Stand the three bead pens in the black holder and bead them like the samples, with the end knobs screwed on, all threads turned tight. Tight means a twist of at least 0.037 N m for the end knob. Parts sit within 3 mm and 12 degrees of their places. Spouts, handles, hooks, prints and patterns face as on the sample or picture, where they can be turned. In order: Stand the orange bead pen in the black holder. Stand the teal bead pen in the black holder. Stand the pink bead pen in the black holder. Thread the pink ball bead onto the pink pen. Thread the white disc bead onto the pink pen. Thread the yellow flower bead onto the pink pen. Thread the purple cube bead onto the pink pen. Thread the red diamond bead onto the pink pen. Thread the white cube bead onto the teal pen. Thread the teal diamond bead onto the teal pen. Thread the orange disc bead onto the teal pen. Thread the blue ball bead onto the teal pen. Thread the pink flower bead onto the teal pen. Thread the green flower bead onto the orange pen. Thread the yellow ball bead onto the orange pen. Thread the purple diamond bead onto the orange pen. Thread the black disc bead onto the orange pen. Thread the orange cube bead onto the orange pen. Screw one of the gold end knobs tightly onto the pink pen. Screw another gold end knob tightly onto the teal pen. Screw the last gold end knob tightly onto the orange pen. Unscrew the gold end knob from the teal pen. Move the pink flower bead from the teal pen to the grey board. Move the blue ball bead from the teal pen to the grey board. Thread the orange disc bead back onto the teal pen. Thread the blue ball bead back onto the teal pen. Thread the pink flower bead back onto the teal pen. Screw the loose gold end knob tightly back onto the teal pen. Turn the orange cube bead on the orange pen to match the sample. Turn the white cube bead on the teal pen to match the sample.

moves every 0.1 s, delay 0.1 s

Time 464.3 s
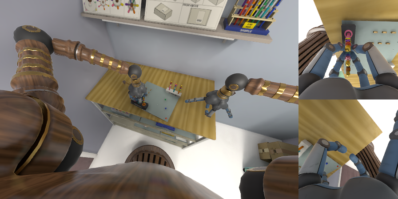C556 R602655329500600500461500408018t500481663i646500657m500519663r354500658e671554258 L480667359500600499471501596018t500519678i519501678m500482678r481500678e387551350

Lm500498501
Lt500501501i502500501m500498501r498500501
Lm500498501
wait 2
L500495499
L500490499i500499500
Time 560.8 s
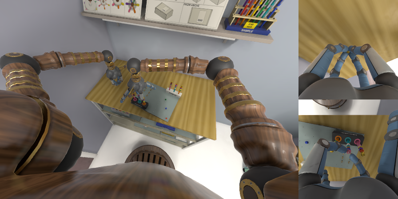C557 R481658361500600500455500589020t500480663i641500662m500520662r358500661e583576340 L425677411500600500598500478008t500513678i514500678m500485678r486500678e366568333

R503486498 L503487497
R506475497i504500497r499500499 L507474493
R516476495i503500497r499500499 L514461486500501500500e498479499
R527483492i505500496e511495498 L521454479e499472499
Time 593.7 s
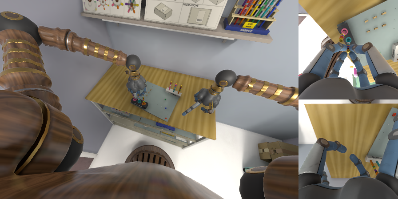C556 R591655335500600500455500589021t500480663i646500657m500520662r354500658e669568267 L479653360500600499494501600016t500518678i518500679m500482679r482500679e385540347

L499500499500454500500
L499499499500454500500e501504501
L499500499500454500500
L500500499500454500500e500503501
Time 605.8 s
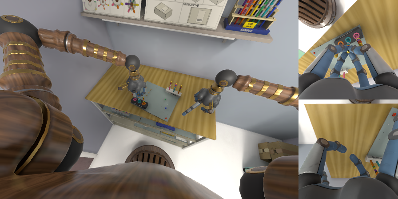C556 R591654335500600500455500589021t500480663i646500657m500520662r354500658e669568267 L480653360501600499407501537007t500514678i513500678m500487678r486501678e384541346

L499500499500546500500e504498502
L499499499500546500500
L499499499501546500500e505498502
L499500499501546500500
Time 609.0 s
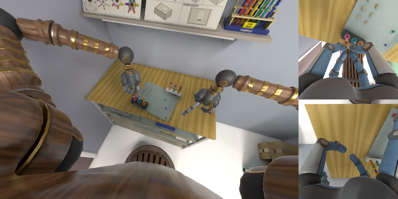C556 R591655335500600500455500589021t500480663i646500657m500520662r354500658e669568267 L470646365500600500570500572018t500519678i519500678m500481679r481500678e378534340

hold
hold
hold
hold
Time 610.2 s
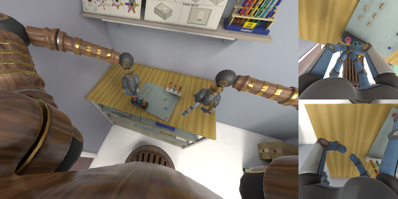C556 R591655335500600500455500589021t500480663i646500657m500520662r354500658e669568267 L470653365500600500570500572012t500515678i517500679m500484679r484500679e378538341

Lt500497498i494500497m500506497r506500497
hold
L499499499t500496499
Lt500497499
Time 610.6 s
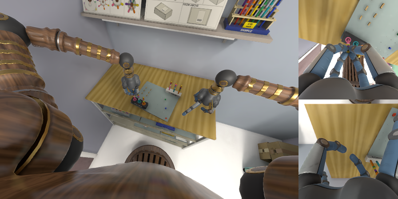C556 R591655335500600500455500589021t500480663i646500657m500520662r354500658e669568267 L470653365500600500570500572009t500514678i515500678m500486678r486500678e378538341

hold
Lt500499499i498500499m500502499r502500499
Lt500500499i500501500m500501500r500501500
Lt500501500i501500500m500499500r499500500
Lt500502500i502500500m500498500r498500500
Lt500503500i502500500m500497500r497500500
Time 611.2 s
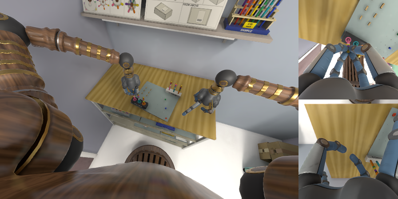C556 R591655335500600500455500589021t500480663i646500657m500520662r354500658e669568267 L470653365500600500570500572010t500515678i516500678m500485678r485501678e378538341

Li502500500
Lt500502500m500497500r497500500
Lt500502500i502500500
Lr498499501
Lt500501501i502500501
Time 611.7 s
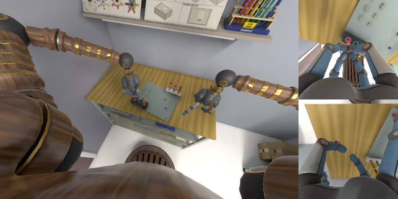C556 R591655335500600500455500589021t500480663i646500657m500520662r354500658e669568267 L470653365500600500570500572018t500519678i519500678m500481678r481500679e378538341

Lm500499501
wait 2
R495488499 L499487500500498500500e500491498
R489478501500501500500 L497477502500495500500e499484495
R479482503500502500500 L491481510500491500500e496489494
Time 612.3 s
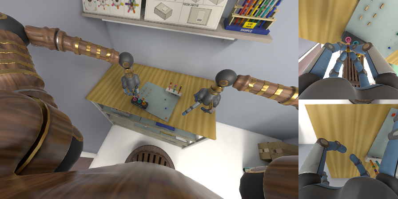C556 R590651335500600501455499589021t500480663i646500657m500520662r354500658e668565268 L469649365500600500568500573019t500519679i520500679m500480679r481500679e377534340

R468491505500503500500 L484491520500486500500e494497494
R455497508500504500500 L476497533500480500500e492502494
R445499511500504500500 L468499544500476500500e491505494
R440499512500505500500 L464500547500476500500e491507495
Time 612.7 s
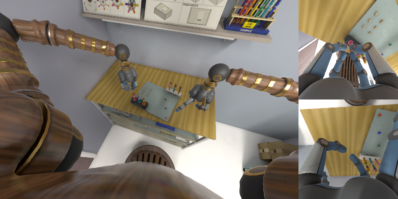C556 R574648338500600500460500592021t500480663i646500657m500520662r354500658e660566287 L461645377500600500547500588019t500519679i520500679m500480679r481500679e373534337

R439499510500505500500 L464500547500477500500e495507498
R441499509500505500500 L465499548501477500500e499506501
R442499510501505501500 L466498548501477500500e500510503
R441499510501505501500 L466498546501478501500e503511506
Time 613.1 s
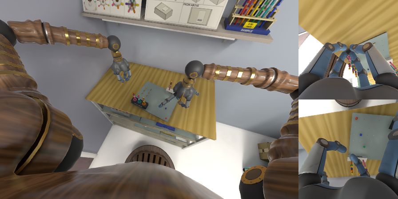C556 R547648343501600500468500595021t500480663i646500657m500520662r354500658e642569310 L446646399501600499513501599019t500519679i520500679m500480679r481500679e372537335

R441500510500505501500 L468500544501479501500e506511508
R442500510500505501500 L475500535501484501500e507509508
R442499510501505501500 L482499524501489501500e507508508
R442499510501505501500 L492498511e505504505
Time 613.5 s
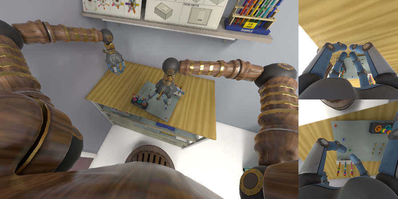C557 R521648348501600500476501597021t500480663i646500657m500520662r354500658e619571328 L432646416501600498484502599019t500519679i520500679m500480679r481500679e374540337

R444499510501505501500
R450499509501504501500e453502520 L502498499501500501500
R458499507501503501500e459500515
R472503505501502501500 L502498498501500500500
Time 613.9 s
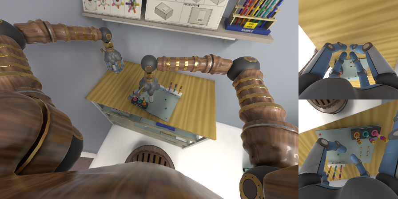C557 R497647352501600500483500599021t500480663i646500657m500520662r354500658e597572337 L431646419500600499481501598019t500519679i520500679m500480679r481500679e375540338

R486506503501502501500
R496505501
L502499499
L501499499
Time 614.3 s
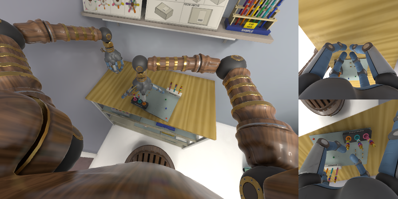C557 R490650354501600500486500599021t500480663i646500657m500520662r354500658e593573338 L432646418500600500481500598019t500519679i520500679m500480679r481500679e374540338

hold
hold
hold
L502499498
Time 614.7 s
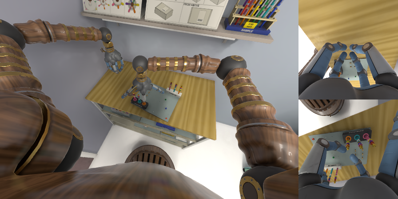C557 R490650354500600501485500599021t500480663i646500657m500520662r354500658e593573338 L431646419500600500481500598019t500519679i520500679m500480679r481500679e374540338

R502499498
L502498499
hold
R501499499
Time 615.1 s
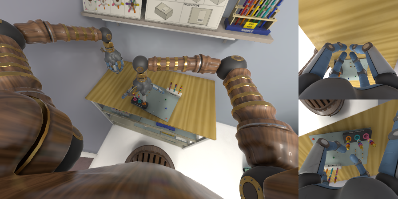C557 R490650354500600501485499599021t500480663i646500657m500520662r354500658e593573338 L432646419500600500481500598019t500519679i520500679m500480679r481500679e374540338

hold
R501501498500499500500
R501505498500498500500
R501509498 L501499498
R501511499500499500500
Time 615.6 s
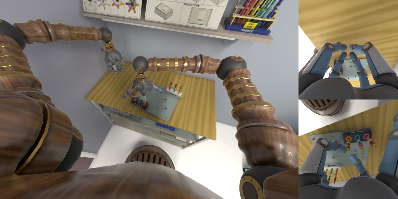C557 R491651353500600500484500599021t500480663i646500657m500520662r354500658e593575338 L432646419500600500481500598019t500519679i520500679m500480679r481500679e374540338

R501512499
R500513498
R500512498e500507499
R501509499e498503500
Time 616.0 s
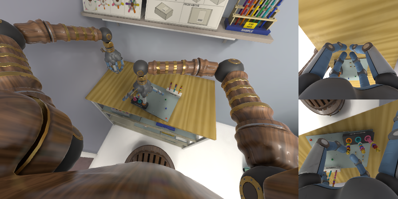C557 R490657353500600500483500599021t500480663i646500657m500520662r354500658e593578338 L432646418500600500481500598019t500519679i520500679m500480679r481500679e374540338

R501505499t500505500m500496500
R501502499
R501501499t500505500m500496500
Rt500505500m500495500
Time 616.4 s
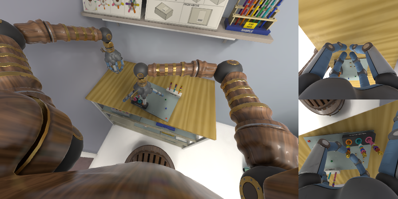C557 R490660353500600500483500599014t500484663i646500657m500517663r354500658e593579338 L432646418500600500481500598019t500519679i520500679m500480679r481500679e374540338

Rt500505500
Rt500505500m500495500
Rt500501499i499500501m500498499r501500501
Ri496500504m500498498r504500504
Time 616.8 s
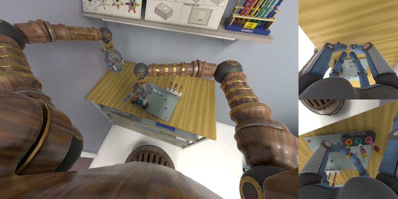C557 R490660353500600500483500599007t500488664i646500657m500515664r354500658e593579338 L432646418500600500481500598019t500519679i520500679m500480679r481500679e374540338

R501500499500505500500i495500505r506500505
R501499499500514501500r505500504
R501499500500519501500
R500499500500520500500r503500502e498503500
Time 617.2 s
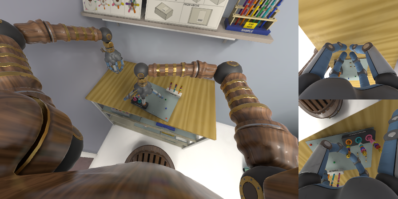C557 R491660354500600500501500600008t500487663i640500663m500515663r360500663e593581337 L432646418500600500481500598019t500519679i520500679m500480679r481500679e374540338

R500499500500521500500
R500499501500521500500
R501500501500520500500
R501499500501520500500r501500501e498503500
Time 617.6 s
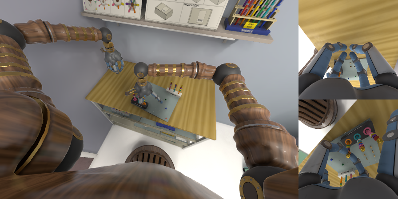C557 R490660354500600500533500594008t500487663i639500664m500515663r362500664e593583337 L432646418500600500481500598019t500519679i520500679m500480679r481500679e374540338

R501499499501515500500t500500499i501500499m500499499
R500499499500507500500t500500501i501500500m500499500r499500500
Rt500499500m500501500r500500499
Rt500498500i501500499m500502500
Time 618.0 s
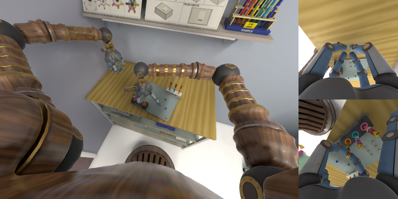C557 R490660355500600500546500589009t500486664i639500664m500515663r362500664e593583337 L432646418500600500481500598019t500519679i520500679m500480679r481500679e374540338

Rt500497500m500503500
Rt500497500m500504500r499500499
Rt500495500i503500498m500504500r496500498
Ri505500496r496500497
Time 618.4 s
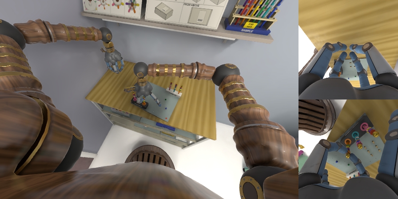C557 R490660355500600500546500589016t500483663i640500663m500519663r361500663e593583337 L432646418500600500481500598019t500519679i520500679m500480679r481500679e374540338

Ri505500495r494500496
Ri504500496r495500496
hold
Ri505500496
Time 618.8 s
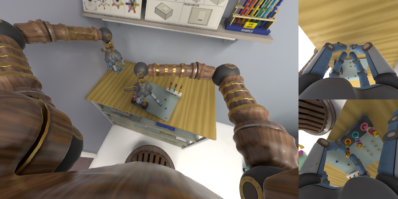C557 R490660355500600500546500589021t500480663i641500662m500520663r355500659e593583337 L432646418500600500481500598019t500519679i520500679m500480679r481500679e374540338

Ri505500496r499500499
Rr498500498
Ri503500497
R500492499500499500500
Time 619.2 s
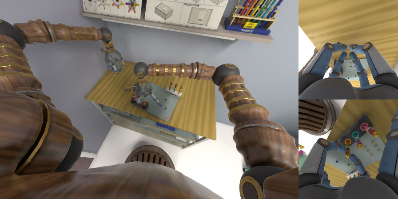C557 R490660355500600500546500589021t500480663i645500658m500520663r356500659e593583337 L432646418500600500481500598019t500519679i520500679m500480679r481500679e374540338

R499479499500497500500r497500497
R496473501500492500500
R493476503500485500500e492483505
R489484505500477500500e489486505
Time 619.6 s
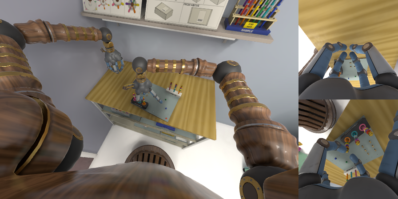C557 R488650356500600500534500594021t500480663i646500658m500520663r356500660e591577338 L432646418500600500481500598019t500519679i520500679m500480679r481500679e374540338

R487493505500469500500e485490505
R487499506500467500500
R488500505501469500500
R492500504501475500500
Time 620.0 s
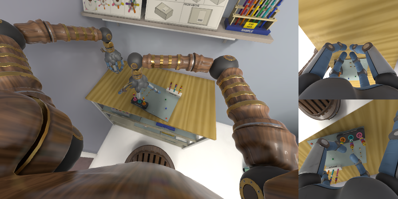C557 R482649359500600500486500599021t500480663i646500657m500520663r356500660e585574340 L432646418500600500481500598019t500519679i520500679m500480679r481500679e375540338

R495503502500483500500
R498504500500491500500
hold
hold
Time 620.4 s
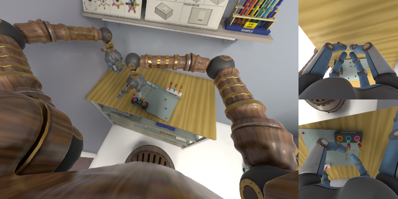C557 R481650359501600500469500595021t500480663i646500657m500520663r356500660e583575340 L432646418500600500481500598019t500519679i520500679m500480679r481500679e374540338

hold
R500504499
R499509500501501501500e498503500
R500515500
R501519499
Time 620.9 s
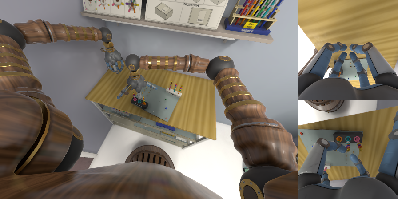C557 R480653360500600501470499595021t500480663i646500657m500520663r356500660e583576340 L432646418500600500481500598019t500519679i520500679m500480679r481500679e374540338

R501523498
R501523499
R501521499e498512498
R501519498e496509499
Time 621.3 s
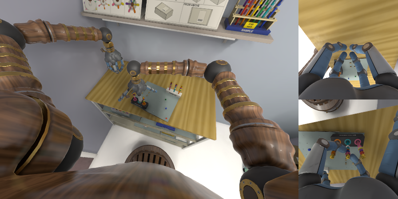C557 R480663360500600501470499596021t500480663i646500657m500520663r356500660e582582339 L432646418500600500481500598019t500519679i520500679m500480679r481500679e374540338

R500514499e497507499
R501510499t500503500m500497500r498500498
R501505499t500505500m500495500
R501502499t500505500
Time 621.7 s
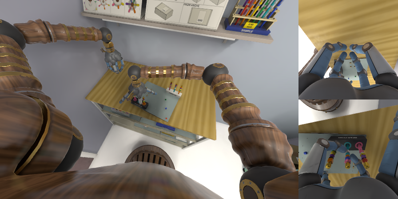C557 R480670360500600501470499595018t500481663i646500657m500519663r357500660e582585339 L432646418500600500481500598019t500519679i520500679m500480679r481500679e375540338

Rt500506500m500495500
Rt500505500m500495500
Rt500505500m500495500
Rt500501498i499500501m500498498
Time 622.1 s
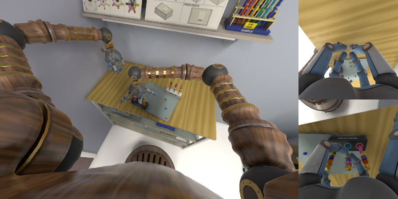C557 R480670360500600501470499596008t500487664i646500657m500514664r357500661e582585339 L432646418500600500481500598019t500519679i520500679m500480679r481500679e374540338

R500500498500502500500i496500504m500498497r499500499
R500500499500511500500i494500505r501500500
R501499499500521500500r501500501
R501499498500525501500e500505499
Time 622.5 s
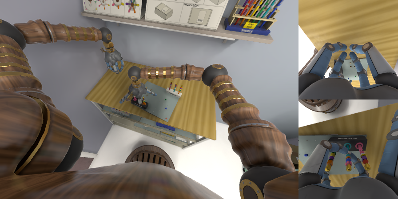C557 R480670360500600501482499598008t500486663i642500661m500514663r360500663e582586339 L432646418500600500481500598019t500519679i520500679m500480679r481500679e375540338

R501499498500525501500i497500502r498500498
R502499498500525500500
R502500498500526500500
R501499499500526500500i498500501r503500502e498506499
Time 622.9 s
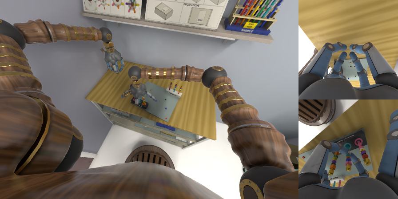C557 R480670360500600501522499598008t500486663i638500664m500514662r360500662e582589338 L432646418500600500481500598019t500519679i520500679m500480679r481500679e374540338

R501499499500523500500i499500501m500499499
R500499499500514500500t500501500m500499500r501500501
Rt500499500i501500499m500501500r498500499
Rt500498500m500501500
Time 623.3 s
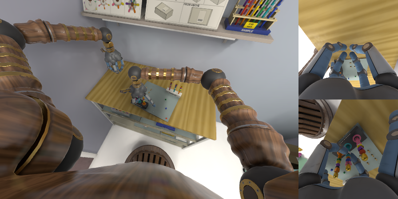C557 R480670360500600500548500587009t500486663i637500665m500514663r361500664e582591337 L432646418500600500481500598019t500519679i520500679m500480679r481500679e374540338

Rt500497500m500502500
Rt500497500m500503500
Rt500495500i502500499m500505500r499500499
Ri505500496r497500497
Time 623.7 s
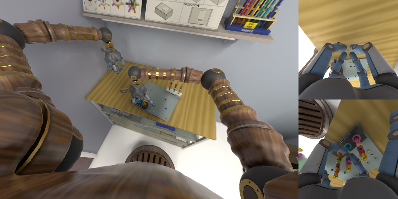C557 R480670360500600500548500588014t500483663i638500664m500517663r359500662e582590338 L432646418500600500481500598019t500519679i520500679m500480679r481500679e374540338

Ri506500496r496500496
Ri506500496
Ri504500497
hold
